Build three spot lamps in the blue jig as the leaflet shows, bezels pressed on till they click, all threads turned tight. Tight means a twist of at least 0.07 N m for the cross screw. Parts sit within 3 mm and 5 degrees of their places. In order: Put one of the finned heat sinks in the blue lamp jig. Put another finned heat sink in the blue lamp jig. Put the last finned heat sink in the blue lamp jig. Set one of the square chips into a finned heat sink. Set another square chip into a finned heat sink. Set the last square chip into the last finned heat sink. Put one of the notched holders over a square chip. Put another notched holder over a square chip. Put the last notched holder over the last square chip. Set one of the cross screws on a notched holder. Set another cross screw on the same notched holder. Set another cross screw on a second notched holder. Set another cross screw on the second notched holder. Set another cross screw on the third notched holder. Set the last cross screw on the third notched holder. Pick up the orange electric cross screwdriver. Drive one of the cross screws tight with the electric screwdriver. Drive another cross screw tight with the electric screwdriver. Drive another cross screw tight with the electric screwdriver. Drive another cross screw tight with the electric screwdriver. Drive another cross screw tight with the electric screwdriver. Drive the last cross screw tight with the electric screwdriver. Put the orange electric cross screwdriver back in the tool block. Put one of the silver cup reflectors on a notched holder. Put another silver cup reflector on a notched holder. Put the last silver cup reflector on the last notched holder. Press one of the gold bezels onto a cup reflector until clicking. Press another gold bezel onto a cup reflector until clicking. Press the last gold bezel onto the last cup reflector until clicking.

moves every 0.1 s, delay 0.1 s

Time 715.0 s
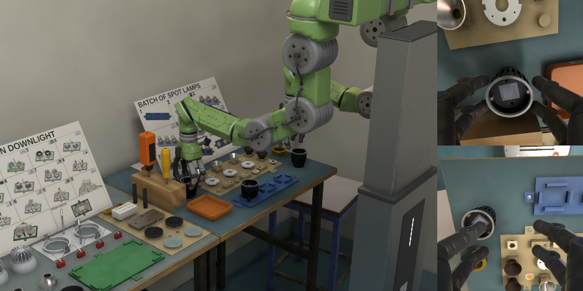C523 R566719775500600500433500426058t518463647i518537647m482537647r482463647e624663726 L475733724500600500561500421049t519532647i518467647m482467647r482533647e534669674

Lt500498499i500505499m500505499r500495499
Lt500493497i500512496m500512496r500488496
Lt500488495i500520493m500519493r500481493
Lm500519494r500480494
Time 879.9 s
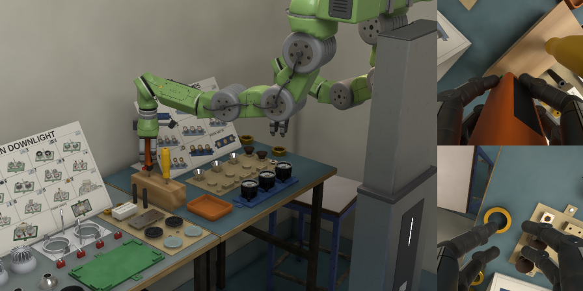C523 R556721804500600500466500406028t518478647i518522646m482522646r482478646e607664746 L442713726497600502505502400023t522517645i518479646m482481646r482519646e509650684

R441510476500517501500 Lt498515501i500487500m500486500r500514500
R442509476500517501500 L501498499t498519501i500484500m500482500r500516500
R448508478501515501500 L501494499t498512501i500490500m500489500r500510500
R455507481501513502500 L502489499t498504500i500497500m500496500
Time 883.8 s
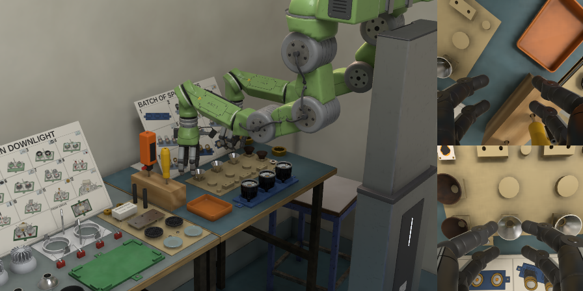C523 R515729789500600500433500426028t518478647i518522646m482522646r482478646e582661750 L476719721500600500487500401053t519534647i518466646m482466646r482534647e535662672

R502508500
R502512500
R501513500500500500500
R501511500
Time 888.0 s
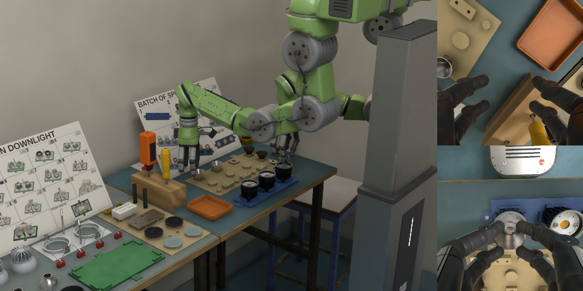C523 R557720751500600500433500426013t519486646i518515646m482515646r482484647e629669724 L476719721500600500487500401053t519534647i518466646m482466646r482534647e535661672

R502508499
R501505499
hold
R501501500
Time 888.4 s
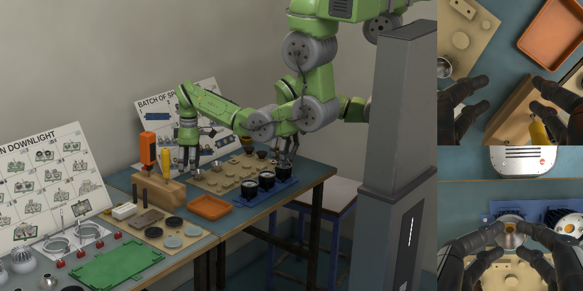C523 R557724750500600500433500426013t519486646i518515646m482515646r482484647e629670724 L476719721500600500487500401053t519534647i518466646m482466646r482534647e535661672

R501500500
hold
Lt500497500i500502501m500502501r500497500
Rt500501499i500496498m500496498r500505498 Lt500491500i500508501m500508501r500491500
Rt500496500i500502500m500502500r500499500 Lt500488500i500512500m500512500r500488500
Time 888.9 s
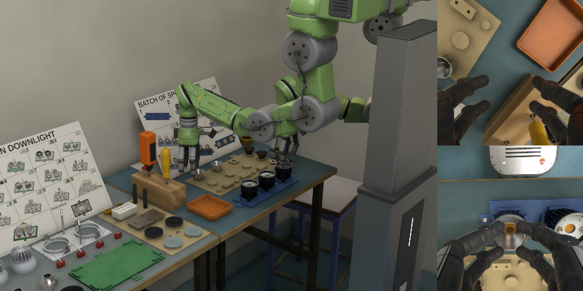C523 R557724751500600500433500426013t519486646i518515646m482515646r482484647e629670724 L476719721500600500487500401052t519534647i518466646m482466646r482534647e535661672

Rt500492500i500506500m500506500r500495500 Lt500495499i500507499m500507499r500493499
Rt500492501i500507501m500508501r500494500 Lt500483494i500525491m500525491r500475491
Lt500498500i500503500m500503500r500498500
Ri500503500m500503500 Lt500490497i500512496m500512496r500487496
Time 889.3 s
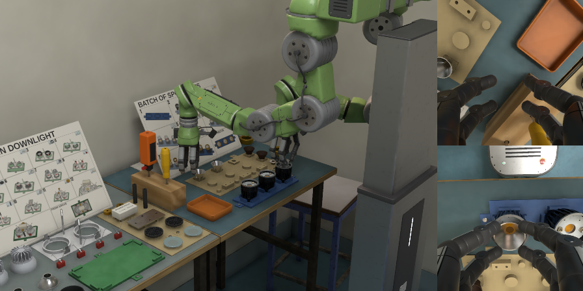C523 R557724751500600500433500426024t519480646i518519646m482519646r482480646e629670724 L476719721500600500487500401028t519522646i518478645m482478645r482521645e535661672

Ri500501500r500499500 Lt500506503i500492504m500492504r500509504
Li500494502
hold
R501498499
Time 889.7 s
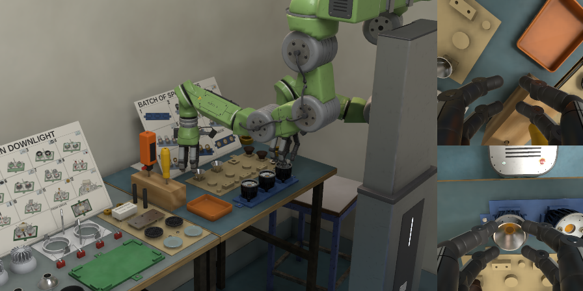C523 R557724751500600500433500426028t519478647i518522647m482522646r482478647e629670724 L476719721500600500487500401022t519520646i518482645m482482645r482518646e535661672

R500495499
R497492501 Lm500499500
R486492505
R472495510
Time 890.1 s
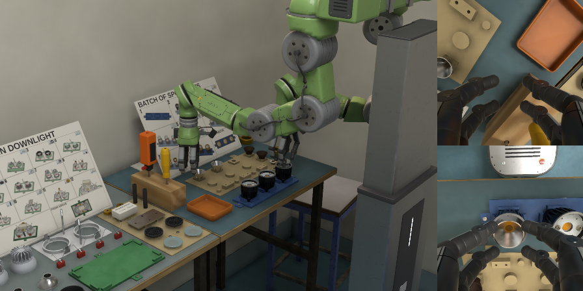C523 R557722751500600500433500426028t519478647i518522647m482522646r482478647e629669724 L476719721500600500487500401027t519522647i518479646m482479647r482521647e535661672

R457501514
R447506518
R443507519
R442507520
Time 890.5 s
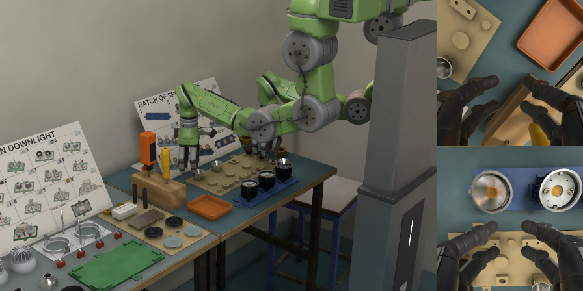C523 R539723757501600500433500426028t519478647i518522647m482522646r482478647e611669730 L476719721500600500487500401028t519522647i518478646m482478647r482521647e535661672

R441508519
R443507519
R448506518
R455505516
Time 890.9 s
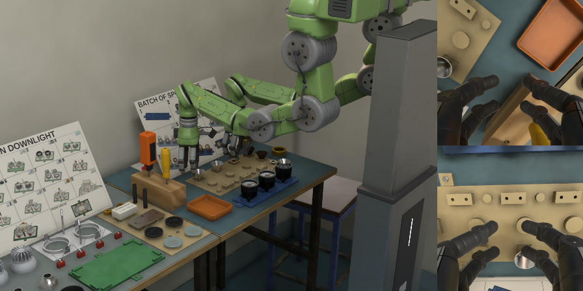C523 R514727766502600500433501426028t519478647i518522647m482522646r482478647e585664740 L476719721500600500487500401028t519522647i518478646m482478647r482521647e535661672

R469504510
R484502505
R495500502
hold
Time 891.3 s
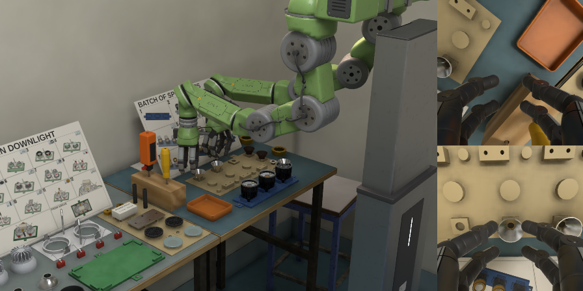C523 R499729772501600500433501426028t519478647i518522647m482522646r482478647e571657745 L475719721500600500487500401028t519522647i518478646m482478647r482521647e535661672

hold
hold
R501500500
hold
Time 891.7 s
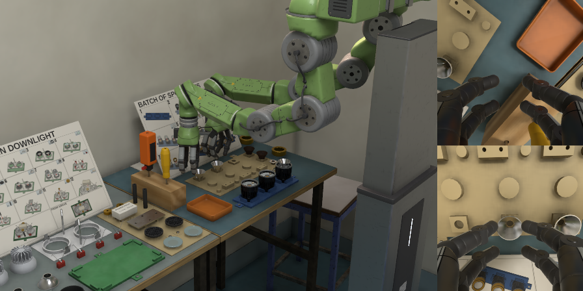C523 R499729772500600500433500426028t519478647i518522647m482522646r482478647e571657745 L476719721500600500487500401028t519522647i518478646m482478647r482521647e535661672

hold
L501499500
hold
hold
R501504500
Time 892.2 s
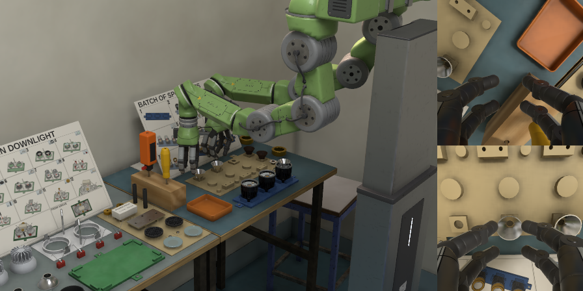C523 R499729772500600500433500426028t519478647i518522647m482522646r482478647e571657745 L476719721500600500487500401028t519522647i518478646m482478647r482521647e535661672

R501508500 L501500500
R501512500
R501514500
R502511500
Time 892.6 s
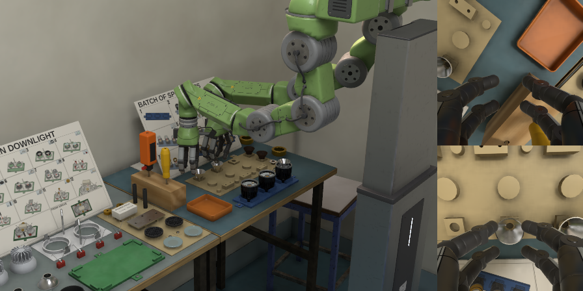C523 R499733772500600500433500426028t519478647i518522647m482522646r482478647e571657745 L475719721500600500487500401028t519522647i518478646m482478647r482521647e535661672

R502505500
R502502500
hold
hold
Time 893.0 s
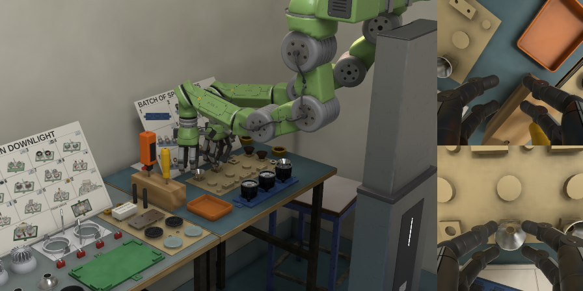C523 R499736772500600500433500426028t519478647i518522647m482522646r482478647e570658745 L476719721500600500487500401028t519522647i518478646m482478647r482521647e535661672

hold
Rt500506500i500494500m500495500r500505500
Rt500512500i500489500m500489500r500511500
Rt500504499i500496499m500496499r500504499
Rt500506497i500491497m500491497r500510497
Rt500506497i500490496m500490496r500510496
